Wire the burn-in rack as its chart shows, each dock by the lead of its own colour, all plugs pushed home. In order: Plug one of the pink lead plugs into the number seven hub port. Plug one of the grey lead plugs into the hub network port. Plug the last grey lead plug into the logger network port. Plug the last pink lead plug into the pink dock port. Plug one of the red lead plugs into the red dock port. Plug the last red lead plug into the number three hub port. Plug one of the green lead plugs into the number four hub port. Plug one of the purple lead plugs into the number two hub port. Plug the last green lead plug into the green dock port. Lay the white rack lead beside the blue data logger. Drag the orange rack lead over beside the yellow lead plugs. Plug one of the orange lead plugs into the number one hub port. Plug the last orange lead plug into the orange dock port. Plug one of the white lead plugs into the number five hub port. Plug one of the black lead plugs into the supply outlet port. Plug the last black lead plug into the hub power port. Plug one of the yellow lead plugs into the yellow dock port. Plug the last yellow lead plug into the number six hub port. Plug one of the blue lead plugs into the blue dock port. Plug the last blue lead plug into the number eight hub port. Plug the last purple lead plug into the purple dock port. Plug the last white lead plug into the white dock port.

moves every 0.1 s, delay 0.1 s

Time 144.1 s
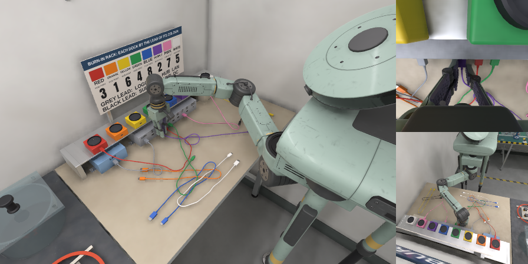C542 R456672442501600500565500576015e544627451

hold
hold
hold
hold
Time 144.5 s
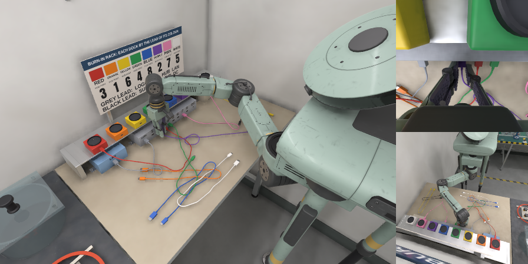C542 R455672442501600500565500576015e543627451

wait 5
R497500502
R496500503
R495500504
R495500504
R495500504
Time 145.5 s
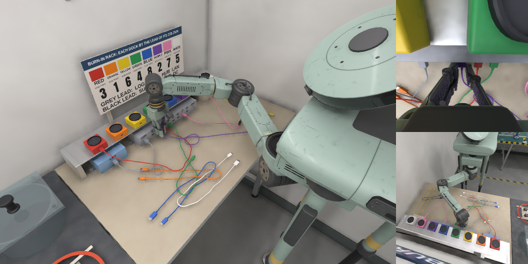C542 R455672442501600499565500576015e542627451

R494501505
hold
hold
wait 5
R496501503
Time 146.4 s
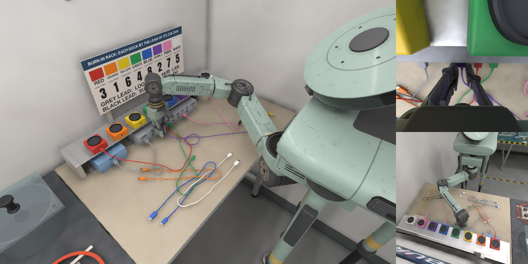C542 R454672443502600499564500577015e542627451

R497501502
R499501501
R501500500
hold
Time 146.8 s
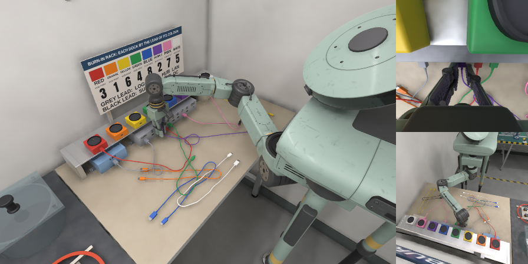C542 R455672443501600500564500576015e543627451

hold
hold
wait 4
R501500500500501500514
R501500500500501500507
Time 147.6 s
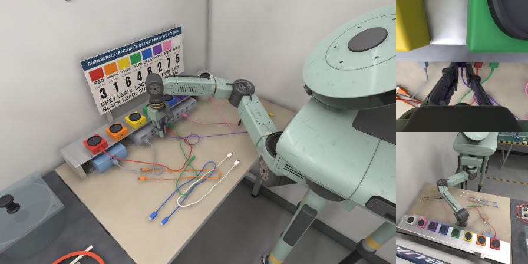C542 R455672443500600500564500577015e543628451

R501500500500500500500
hold
hold
hold
